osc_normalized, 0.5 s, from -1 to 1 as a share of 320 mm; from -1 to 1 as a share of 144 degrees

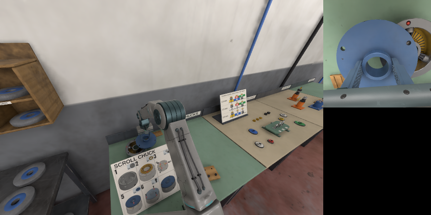R 599 222 132, 0 0 -100, -32 95 0, 54. Base. Camera 14 145 772, 84 -6 -53, -7 -100 0

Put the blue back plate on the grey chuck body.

[-0.002, 0.012, -0.042, -0.001, -0.001, -0.006, 0.20, 0.000, 0.000, 0.000]
